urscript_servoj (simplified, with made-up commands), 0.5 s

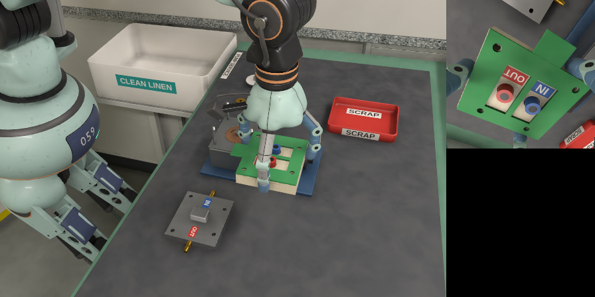R joints 19 35 77 3 59 -104, 540 -187 155, 0 0 -100, 10 99 0, 107, tips 0 -61 147, 53 30 147, -53 30 147. Torso joints 258. Base. Camera 595 -674 603, -21 73 -66, 97 23 -6
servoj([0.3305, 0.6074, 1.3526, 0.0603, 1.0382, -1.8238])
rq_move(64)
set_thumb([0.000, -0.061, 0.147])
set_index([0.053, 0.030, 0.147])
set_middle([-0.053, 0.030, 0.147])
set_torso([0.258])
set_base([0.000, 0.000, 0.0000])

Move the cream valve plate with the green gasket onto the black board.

servoj([0.3515, 0.8140, 1.2886, 0.0671, 0.8895, -1.8553])
rq_move(90)
set_thumb([0.000, -0.052, 0.147])
set_index([0.036, 0.024, 0.147])
set_middle([-0.036, 0.023, 0.147])
